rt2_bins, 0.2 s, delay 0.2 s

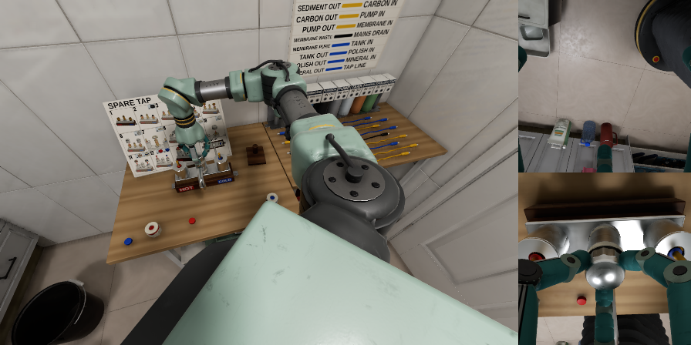R 520 -362 140, 0 0 -100, -96 -26 0, 29, tips 0 -23 146, 20 12 146, -19 11 146. L 344 385 337, 0 0 -100, 0 -100 0, 142, tips 0 82 147, 71 -41 147, -71 -41 147. Base. Head -57 50. Camera 66 -64 652, 34 -54 -77, -84 -54 0

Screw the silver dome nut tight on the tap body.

0 128 128 128 128 128 43 229 128 128 128 128 128 128 129 129 128 128 128 128 128 128 128 0 128 128 128 128 128 128 128 128 128 128 128 128 128 128
